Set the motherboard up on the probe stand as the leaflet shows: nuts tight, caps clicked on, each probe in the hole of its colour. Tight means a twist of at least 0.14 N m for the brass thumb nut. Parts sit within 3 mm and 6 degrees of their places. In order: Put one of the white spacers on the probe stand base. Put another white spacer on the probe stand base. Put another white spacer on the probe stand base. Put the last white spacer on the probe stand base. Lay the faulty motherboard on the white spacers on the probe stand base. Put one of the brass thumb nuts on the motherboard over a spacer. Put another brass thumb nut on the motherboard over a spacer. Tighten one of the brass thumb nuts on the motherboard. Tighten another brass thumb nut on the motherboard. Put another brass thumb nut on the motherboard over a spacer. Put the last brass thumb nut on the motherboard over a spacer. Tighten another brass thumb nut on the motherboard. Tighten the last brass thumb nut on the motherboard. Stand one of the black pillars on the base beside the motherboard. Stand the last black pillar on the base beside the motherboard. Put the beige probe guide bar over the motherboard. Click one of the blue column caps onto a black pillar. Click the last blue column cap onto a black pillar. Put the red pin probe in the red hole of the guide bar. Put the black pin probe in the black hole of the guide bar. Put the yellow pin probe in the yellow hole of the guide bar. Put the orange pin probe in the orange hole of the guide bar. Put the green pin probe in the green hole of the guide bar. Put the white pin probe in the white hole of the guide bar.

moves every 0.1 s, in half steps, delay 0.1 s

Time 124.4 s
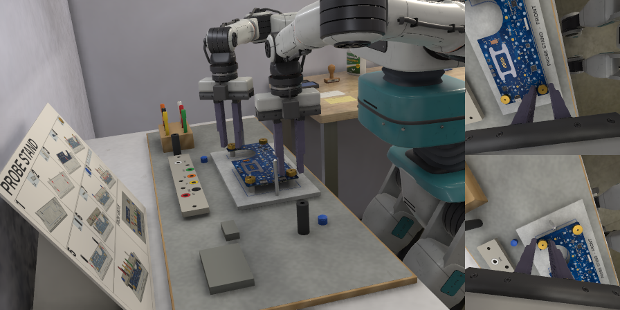C521 R488601540500600500599500486029e514535611 L520601489500600500595500530029e537513419

R500500500500382500500 L500500500501382502500
R500500500500382500500 L500500500500382500500e501486504
R500500500500382500500 L500500500499382498500
R500500500500382500500 L500500500500382500500
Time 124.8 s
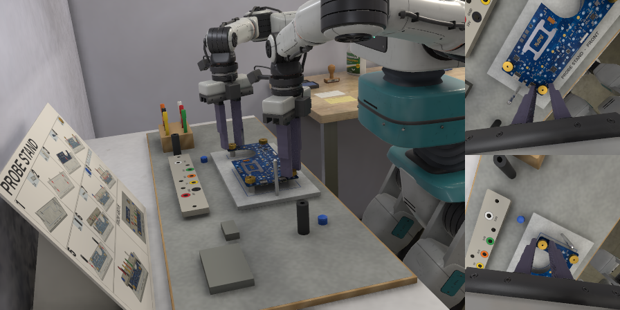C521 R488601540500600500573500568029e514534610 L520601489500600500536500593029e537511419

R500500500500382500500 L500500500500382500500
R500500500500382500500e500494500 L500500500500382500500e500486507
R500500500498382501500 L500500500500382500500
R500500500498382501500 L500500500500382500500
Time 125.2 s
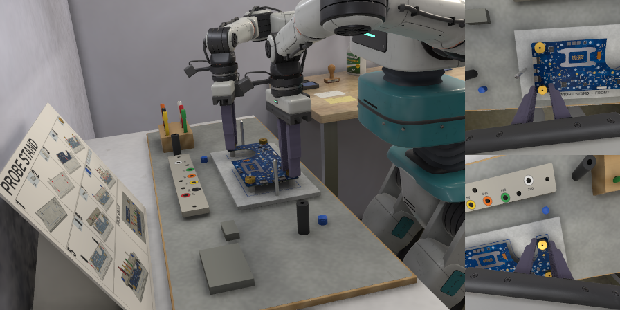C521 R488601540500600500492500600029e514533611 L520601489500600500450500586029e538509420

R500500500500382500500 L502500499500382500500
R500500500500382500500e499494498 L500500500500382500500e501484509
R499500498500390500471 L501500502500390500471
R500498500500432500500 L500500500500432500500
